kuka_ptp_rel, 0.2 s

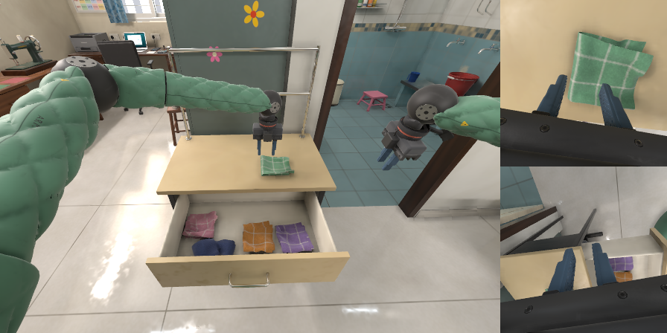R joints 95 77 -91 124 -96 84 -44, 644 -421 972, 20 1 -98, -98 -3 -20, 25. L joints 100 16 -110 85 101 -74 64, 835 -69 878, 0 0 -100, -4 -100 0, 46. Torso joints 596. Base. Head 0 39. Camera 148 -5 1366, 77 0 -64, 0 -100 0

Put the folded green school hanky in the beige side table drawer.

L: PTP_REL {A1 -0.02, A2 0.72, A3 -0.44, A4 0.34, A5 -0.11, A6 0.39, A7 -0.42}
